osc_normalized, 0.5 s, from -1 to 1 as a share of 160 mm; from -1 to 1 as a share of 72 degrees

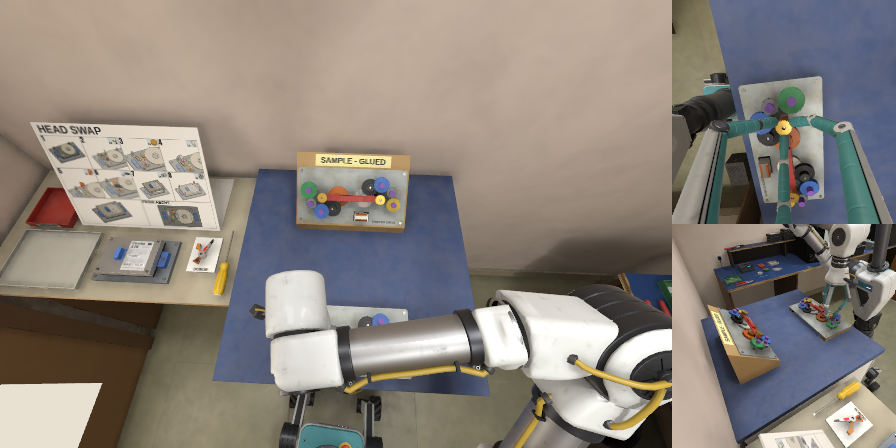R 379 68 71, 0 0 -100, 85 -53 0, 20, tips 0 -17 198, 14 8 199, -14 8 199. Base. Camera 300 5 739, 47 6 -88, 13 -99 0

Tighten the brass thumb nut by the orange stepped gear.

[-0.005, -0.002, -0.006, 0.001, 0.002, -0.049, 0.92, 0.000, -0.083, 0.027, 0.123, 0.063, 0.051, -0.124, 0.078, 0.052, 0.000, 0.000, 0.000]
